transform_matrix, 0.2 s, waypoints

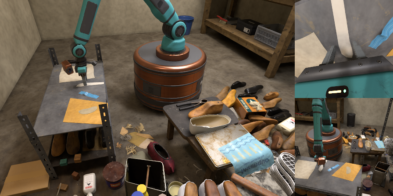R 222 -671 113, 0 0 -100, 100 -3 0, 53. Camera 1382 -528 777, -78 19 -59, 24 97 0
matrix: 0.031 1.000 0.002 0.222 1.000 -0.031 0.002 -0.671 0.002 0.002 -1.000 0.113; gripper: 0.053

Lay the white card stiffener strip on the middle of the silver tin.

matrix: 0.031 1.000 0.002 0.223 1.000 -0.031 0.002 -0.670 0.002 0.002 -1.000 0.109
